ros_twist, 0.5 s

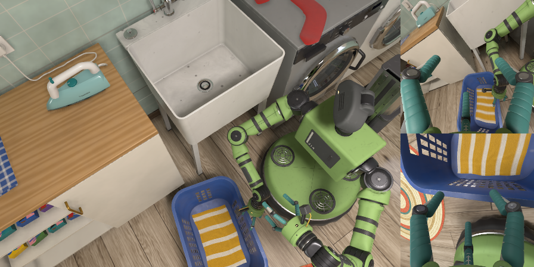R 483 32 347, 34 22 -91, 32 -94 -10, 89. L 470 70 854, 4 -95 -32, -100 -3 -3, 102. Camera 700 152 1863, -16 -40 -90, -83 55 -9

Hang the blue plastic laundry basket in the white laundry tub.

right_twist: {linear: {x: 0.025, y: 0.033, z: -0.134}, angular: {x: 0.00, y: 0.00, z: 0.00}}
right_gripper: {position: 0.089}
left_twist: {linear: {x: 0.000, y: 0.000, z: 0.000}, angular: {x: 0.00, y: 0.00, z: 0.00}}
left_gripper: {position: 0.102}
